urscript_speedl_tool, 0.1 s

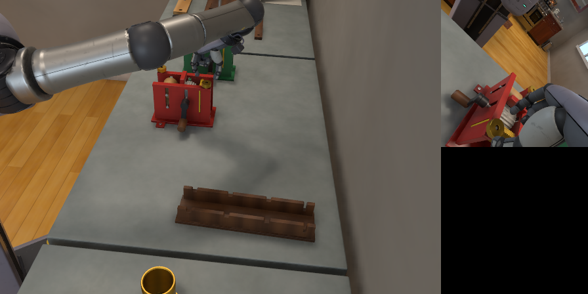R -15 556 964, 0 100 0, -96 0 29, 23, tips 12 14 104, 12 64 105, 6 37 62, -8 34 55. Base. Camera 1515, 2 64 77, 100 -4 0

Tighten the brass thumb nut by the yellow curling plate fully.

speedl(in_tool([0.002, -0.008, 0.018, 0.00, 0.00, 0.00]), a=5)
rq_move(180)
set_thumb([0.000, 0.000, 0.000])
set_index([0.000, 0.000, 0.000])
set_middle([0.000, 0.000, 0.000])
set_ring([0.000, 0.000, 0.000])
set_base([0.000, 0.000, 0.00])
